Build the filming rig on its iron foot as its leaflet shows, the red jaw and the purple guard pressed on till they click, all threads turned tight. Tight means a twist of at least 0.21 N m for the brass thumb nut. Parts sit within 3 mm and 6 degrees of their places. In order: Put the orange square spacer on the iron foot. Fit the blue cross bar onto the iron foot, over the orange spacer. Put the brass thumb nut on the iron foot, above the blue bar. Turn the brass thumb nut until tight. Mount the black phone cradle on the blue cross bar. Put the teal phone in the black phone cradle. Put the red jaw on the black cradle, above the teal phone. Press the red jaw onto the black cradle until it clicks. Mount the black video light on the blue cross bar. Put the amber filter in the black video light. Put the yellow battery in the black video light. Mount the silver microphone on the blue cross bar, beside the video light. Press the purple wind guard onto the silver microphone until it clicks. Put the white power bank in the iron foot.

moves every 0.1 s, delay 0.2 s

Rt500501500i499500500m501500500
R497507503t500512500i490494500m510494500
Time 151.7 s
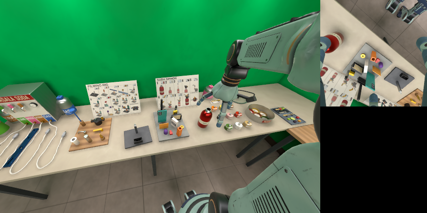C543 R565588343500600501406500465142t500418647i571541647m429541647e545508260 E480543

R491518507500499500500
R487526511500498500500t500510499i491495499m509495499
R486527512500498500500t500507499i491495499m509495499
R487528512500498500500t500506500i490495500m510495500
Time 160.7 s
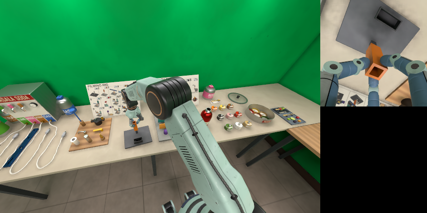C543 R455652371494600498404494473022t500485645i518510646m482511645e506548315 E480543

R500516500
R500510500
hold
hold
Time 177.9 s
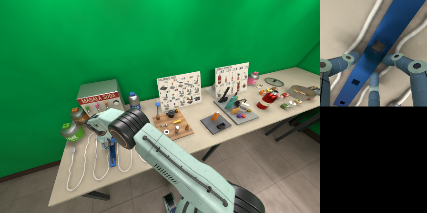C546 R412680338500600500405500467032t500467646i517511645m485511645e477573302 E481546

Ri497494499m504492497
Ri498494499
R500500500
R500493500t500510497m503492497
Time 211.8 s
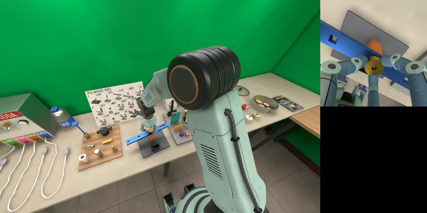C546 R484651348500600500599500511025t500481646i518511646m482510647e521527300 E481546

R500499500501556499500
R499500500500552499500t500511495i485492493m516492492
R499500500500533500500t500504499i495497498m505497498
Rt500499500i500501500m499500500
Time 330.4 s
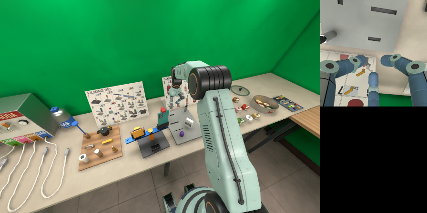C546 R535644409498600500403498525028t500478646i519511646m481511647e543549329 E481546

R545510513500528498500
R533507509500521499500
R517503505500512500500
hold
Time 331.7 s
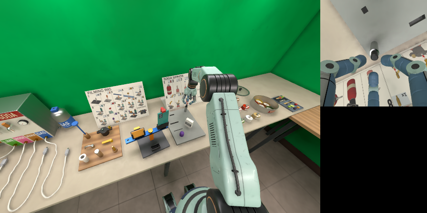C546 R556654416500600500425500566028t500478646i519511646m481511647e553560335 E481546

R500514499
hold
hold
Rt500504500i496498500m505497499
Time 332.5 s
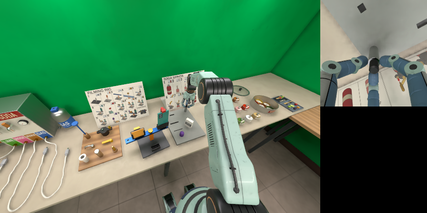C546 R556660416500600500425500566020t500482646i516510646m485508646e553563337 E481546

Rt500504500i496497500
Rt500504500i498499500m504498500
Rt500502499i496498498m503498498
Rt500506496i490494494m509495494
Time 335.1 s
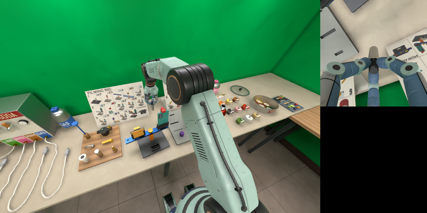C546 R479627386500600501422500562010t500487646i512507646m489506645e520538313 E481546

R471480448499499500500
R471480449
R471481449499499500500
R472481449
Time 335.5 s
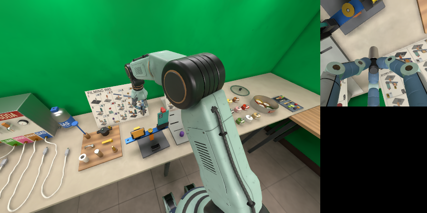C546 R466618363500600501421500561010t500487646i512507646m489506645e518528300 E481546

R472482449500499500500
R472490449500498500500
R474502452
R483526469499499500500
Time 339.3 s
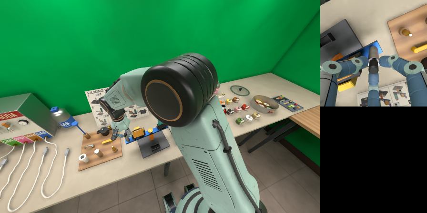C546 R450637332499600498416500555023t500480647i517510647m483510647e510527292 E481546

Ri501500501
hold
R500498500t500494500i506503500m494503500
R500484500t500490500i509505500m491505500
R501468499500502500500m492505500
R506455498500507500500
R515453498500511500500
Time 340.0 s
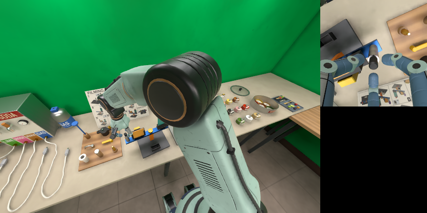C546 R451628332499600498418500557041t500471647i525514647m475514647e512525290 E481546

R534478495500512500500
R551508492500512499500
R557523491500512499500
R558525491500511499500
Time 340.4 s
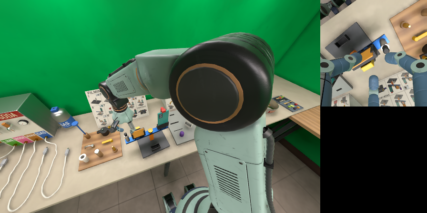C546 R467623330498600498429500571044t500470647i526515647m474515647e524517283 E481546

R558526493500511499500
R558527496500511499500
R558527503501512499500
R557527511501512499500
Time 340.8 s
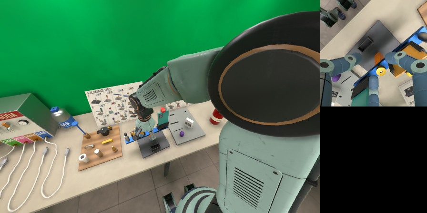C546 R492634328498600499442500582044t500470647i526515647m474515647e533513280 E481546

R554527519500512499500
R552527525500511499500
R549527531500511499500
R547526535501511499500
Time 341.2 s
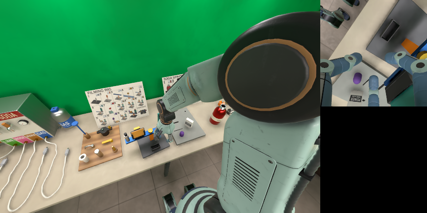C546 R516646336499600499458500591044t500470647i526515647m474515647e537515286 E481546

R546526536501511499500
R543525534501510499500
R536520529501508499500
R526515522501506499500
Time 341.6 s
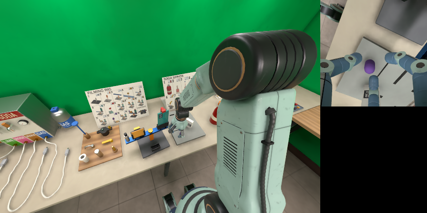C546 R535657351499600499472500596044t500470647i526515647m474515647e541522301 E481546

R514508512501504499500
R504503504
hold
R500500500
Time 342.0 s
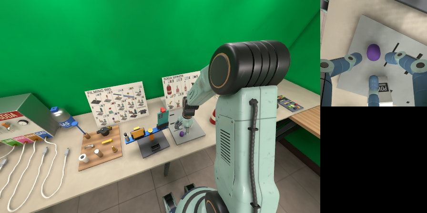C546 R540660356500600500477500597044t500470647i526515647m474515647e544526307 E481546

hold
hold
R500510500
R500520501
R500524501
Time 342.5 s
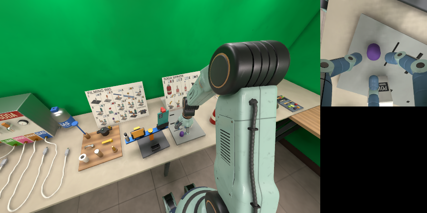C546 R540663356500600500477500597044t500470647i526515647m474515647e543527308 E481546

R500522500
R500521500
R500518500
R500511500
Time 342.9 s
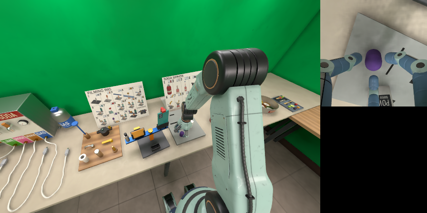C546 R540671356500600500477500597044t500470647i526515647m474515647e543532315 E481546

R500504500500500500500
hold
Rt500505500i495497500m504497500
hold
Rt500505500i495497500m504497500
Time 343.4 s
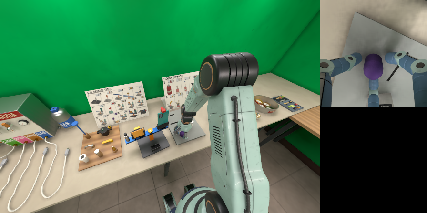C546 R540674356500600500477500597043t500470647i526515647m474515647e543534317 E481546

Rt500505500i495497500m505498500
Rt500505500i495497500m505498500
Rt500505500i495497500m505498500
Rt500501499i498499499m501499499
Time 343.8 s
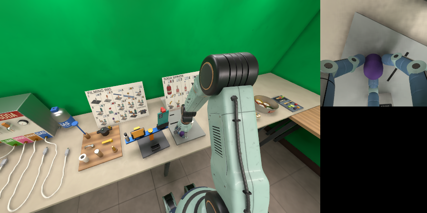C546 R540674356500600500477500597029t500478647i519511647m480512647e543534317 E481546

Rt500510496i487493493m512492494
R500500500t500519490i476486484m524486485
Rt500526486i469482478m531482478
Rt500524486i471483479
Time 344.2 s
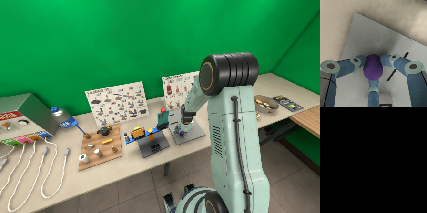C546 R540674356500600500477500597024t500480646i517509646m481510646e543534317 E481546

Ri471484480
Rt500523487
hold
hold
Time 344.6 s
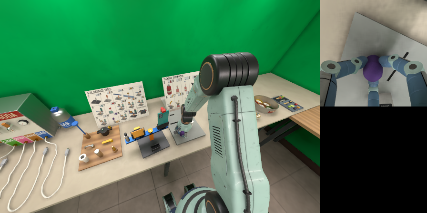C546 R540674356500600500477500597023t500481645i516509646m482511646e543534317 E481546

R500485500500499500500
R498470499500498500500
R488463491500495500500
R476463481500491500500
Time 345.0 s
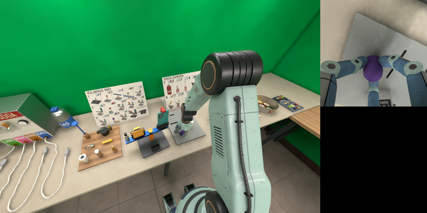C546 R540668356500600500476500597023t500481645i516509646m482511646e543530312 E481546

R465468474500490500500
R460474469499490500500
R457477468499490500500
R456477468499490500500
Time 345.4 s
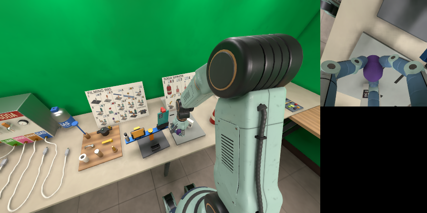C546 R527654345500600501463499593023t500481645i516509646m482511646e539520297 E481546

R455476470499490500500
R454476473499490500500
R451476479500490501500
R448475485500490501500
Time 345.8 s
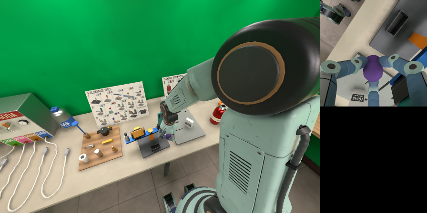C546 R505642331501600500447500585023t500481645i516509646m482511646e535514284 E481546

R447475492499490501500
R445476498499490501500
R446477503499490500500i471485481m531482478
R446477507499490500500
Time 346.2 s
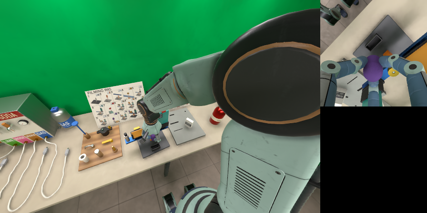C546 R485632327500600501437500577023t500481645i516509646m482511646e531514281 E481546

R446477509499490501500
R447479509500491501500
R450486508500490501500
R457497506500490501500
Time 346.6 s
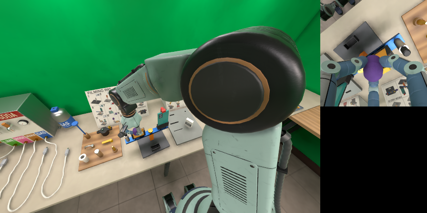C546 R461622330501600500426501567023t500481645i516509646m482511646e521518284 E481546

R475513504500493501500
R492523502500496501500
R500517500
R501506500
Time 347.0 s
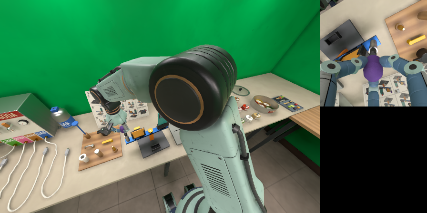C546 R449626332500600500419500559023t500481645i516509646m482511646e513524288 E481546

hold
hold
hold
R501505499502500500500
R502510498503500500500t499522488m532482477
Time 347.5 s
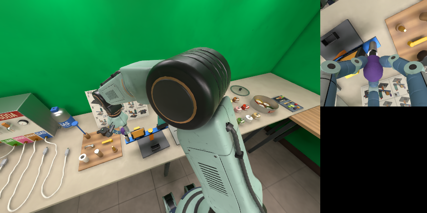C546 R449628332500600500419500558023t500481645i516509646m482511646e512524289 E481546

R501510498
R500507499
hold
hold
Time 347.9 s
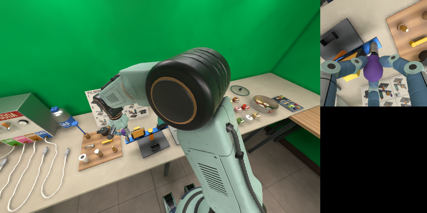C546 R450631331500600502419498558023t500481645i516509646m482511646e512524289 E481546

R500500500
hold
R500501500
R500507500501500500500
R500512500502500500500
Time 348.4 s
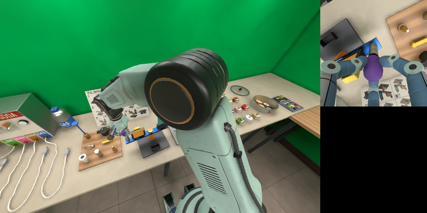C546 R450632331500600502419498558023t500481645i516509646m482511646e512524289 E481546

R500512500
R500510500
R500508500
R500511500
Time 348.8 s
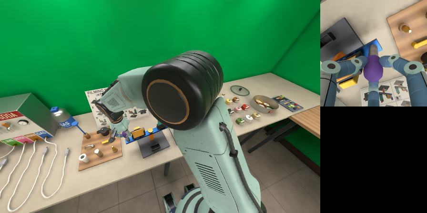C546 R450636332499600504419497558023t500481645i516509646m482511646e510526290 E481546

R500515500500500499500
R500517500t500522488i471483480m530482480
R500516500
hold
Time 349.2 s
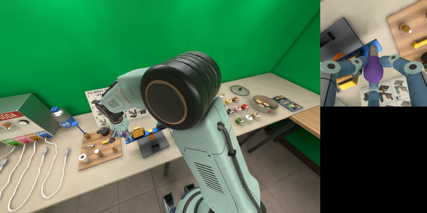C545 R449637332499600505419496558023t500481645i516509645m482511645e509526290 E481546

hold
R501511500t500518492i476486486m525485485
R501506500t500515494i480489489m522487489
R500502500t500513495i483490491m519489490
R500499500t500511495i485491492m517490491
R501498500t500511495i486492493m516491492
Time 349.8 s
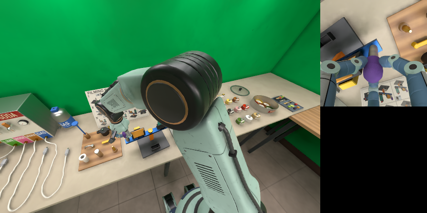C546 R450636331500600505419497558024t500480645i516509645m481511646e510526289 E481546

R501497500t500510496i487493494m514492493
R500496500t500510496i488494494m514493494
Rt500509496m513493494
R500498500
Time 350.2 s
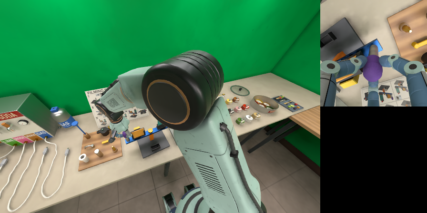C546 R450635331500600504419497558024t500480646i516509646m481510646e511525289 E481546

Rt500509497i489494495m512494495
hold
hold
R500501500
R500503500
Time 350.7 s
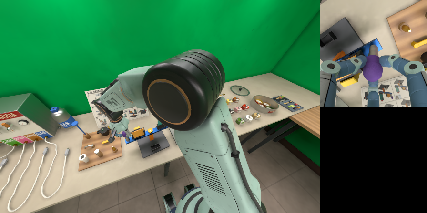C546 R450634331500600504419497558025t500480646i517509646m481511647e511525289 E481546

R500503500
R500503500
hold
Rt500506497i492496496m509495496
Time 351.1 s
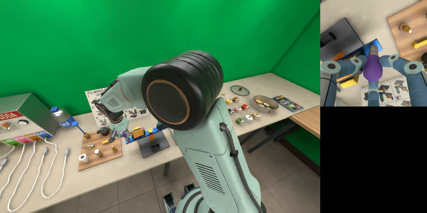C546 R450636331500600504419497558025t500480646i517509646m481511647e510525289 E481546

Rt500502499i497498499m503498499
Rt500499500i501500500m499500500
Rt500497500i503501500m497502500
Rt500495500i504502500m496502500
Rt500492500i508505500m494504500
Rt500495500i506504500m497502500
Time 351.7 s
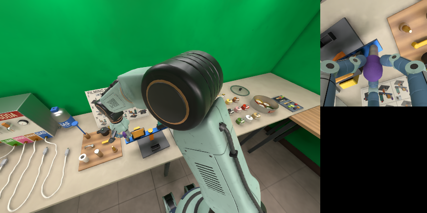C546 R450636331500600504419497558033t500475646i520511646m477513647e510525289 E481546

hold
hold
hold
R500485500
R503472499
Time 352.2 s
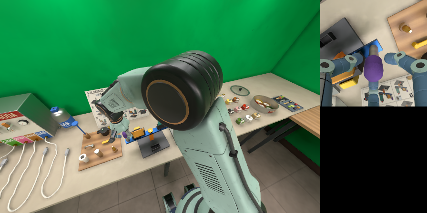C546 R450636331500600504419497558042t500471646i525514646m475514647e510525289 E481546

R517475489
R533486479
R544496473499501500500
R550504472
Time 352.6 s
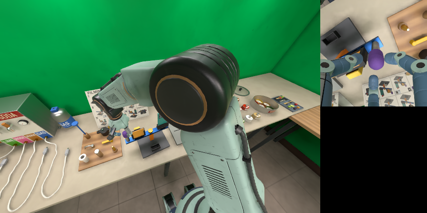C546 R457627327500600505419497558042t500471646i525514646m475514647e519519283 E481546

R554509478499501500500
R555510487499501499500
R556511501499502499500
R554512515
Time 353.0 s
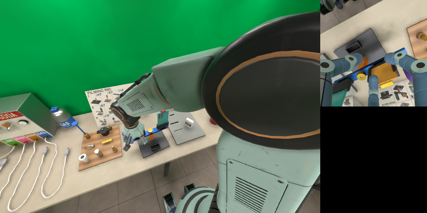C546 R477629318499600504420497560042t500471646i525514646m475514647e533512275 E481546

R551512526499501499500
R548511533499501499500
R547512537499501499500
R546512538499501500500
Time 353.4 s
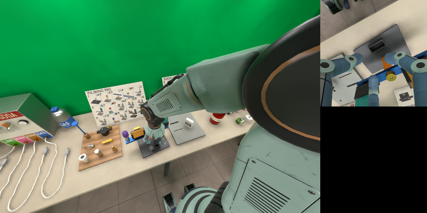C546 R502635328499600502421498561042t500471646i525514646m475514647e538511276 E481546

R546512538
R546512538500501499500
R546512538500502499500
R546512538
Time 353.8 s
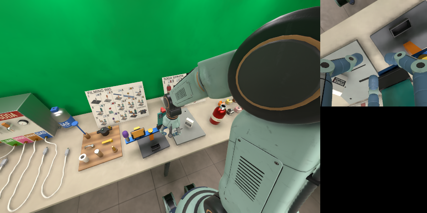C546 R522640344499600501422499562042t500471646i525514646m475514647e540514286 E481546

R546512538
R546512538500501499500
R545512537
R542511535500501500500
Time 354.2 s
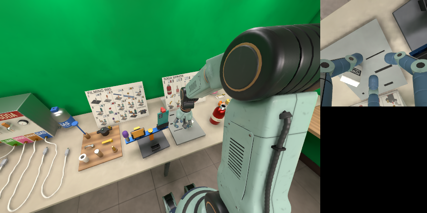C546 R540644358499600500423499563042t500471646i525514646m475514647e545521299 E481546

R535509529
R525507521
R513504511
R505501504501501499500
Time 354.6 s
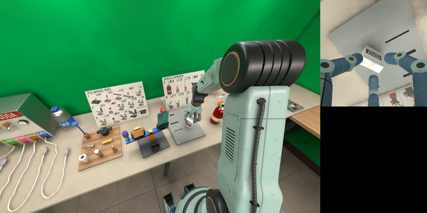C546 R556648371499600499424500564042t500471646i525514646m475514647e551527309 E481546

hold
R499500500
hold
hold
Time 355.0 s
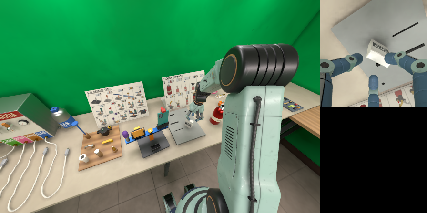C546 R558649373500600500424500565042t500471646i525514646m475514647e552528310 E481546

R500512500
R500523500
R500527500
R500522500
